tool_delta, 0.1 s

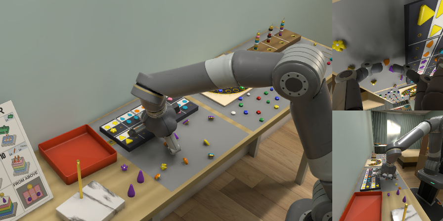R 45 915 1086, 21 92 34, -48 -21 85, 22, tips 0 -24 158, 30 124 157, 0 21 160, -30 125 157. Base. Camera 939, 3 59 81, 100 -5 0

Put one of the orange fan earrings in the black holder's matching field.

R503498507500500500499t500500500i500500500m500500500r500500500 B500500500
